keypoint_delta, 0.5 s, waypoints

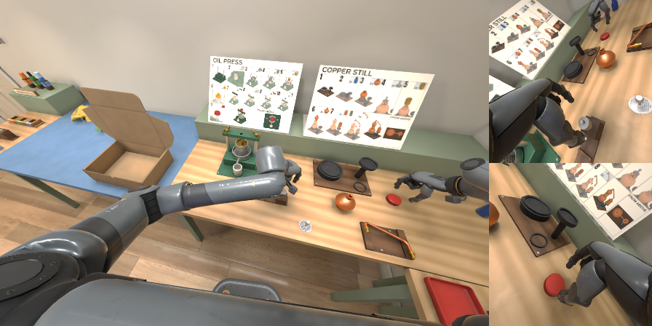R 650 575 337, 1 100 1, -18 0 98, 29, tips 17 15 124, 26 78 125, 6 43 75, -13 40 67. L 159 521 342, 0 100 0, -77 0 -64, 41, tips 16 -7 123, 27 -85 125, 6 -44 75, -13 -41 66. Base. Camera 648, 0 76 65, 100 0 0

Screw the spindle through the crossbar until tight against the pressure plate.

R499500500501499505502500496t500500500i500501500m500500500r500500500 L499520500512499511488499491t500489500i499513500m500500500r500500500 B500500500
